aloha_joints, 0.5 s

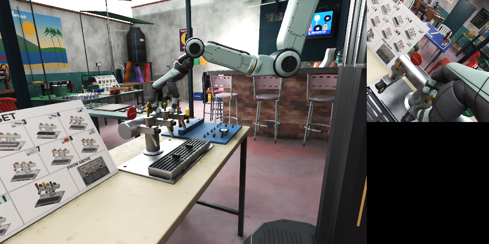R joints -20 7 102 -9 -73 15, 597 173 982, -1 1 -100, 100 7 -1, 39, tips 19 27 148, 31 85 150, 8 85 149, -13 49 79. Torso joints 824. Base. Camera 261 948 1149, 31 -92 -25, -95 -31 -4
[-0.344, 0.124, 1.772, -0.161, -1.280, 0.268, 0.34, 0.019, 0.027, 0.148, 0.031, 0.085, 0.150, 0.008, 0.085, 0.149, -0.013, 0.049, 0.079, 0.824, 0.000, 0.000, 0.000]

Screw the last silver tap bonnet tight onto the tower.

[-0.286, 0.108, 1.941, -0.101, -1.427, 0.161, 0.34, 0.019, 0.027, 0.148, 0.031, 0.086, 0.149, 0.008, 0.086, 0.149, -0.013, 0.049, 0.080, 0.824, 0.000, 0.000, 0.000]
